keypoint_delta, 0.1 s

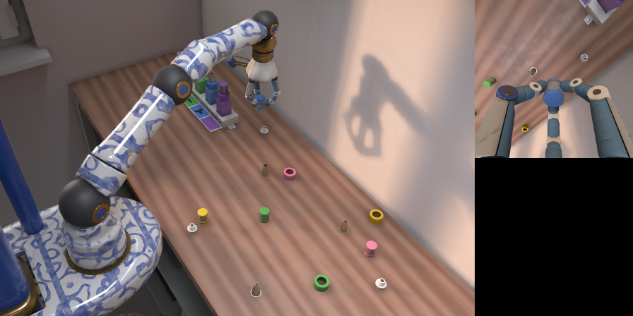R 74 888 1199, -1 100 0, 73 1 68, 23, tips 0 -19 146, 16 10 146, -18 10 146. Base. Camera 1110, 0 69 73, 100 -1 0

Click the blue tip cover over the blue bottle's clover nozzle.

R500500500511500510489500489t500513494i485491492m514490492 B500504500
